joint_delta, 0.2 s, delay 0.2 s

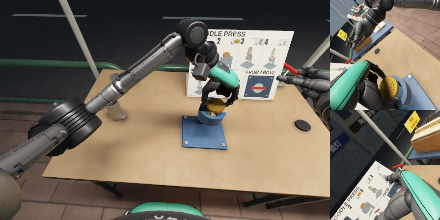R joints -10 13 27 136 27 -47 84, 481 -353 260, 85 51 -16, 50 -86 -9, 96, tips 15 -12 123, 21 106 124, 4 106 125, -13 107 122, -28 104 102. L joints 61 6 -53 92 69 -85 -22, 415 -135 196, -1 0 -100, 2 100 0, 33, tips 15 -14 124, 15 -79 125, 6 -45 63, -10 -43 56, -22 -42 51. Torso joints 293. Base. Head 3 47. Camera 112 4 522, 63 4 -78, 6 -100 0

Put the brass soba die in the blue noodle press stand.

R500500500500500500500500 L494506503505501505495485t503479497i501521496r500500500l501501501 B500500500 E499500
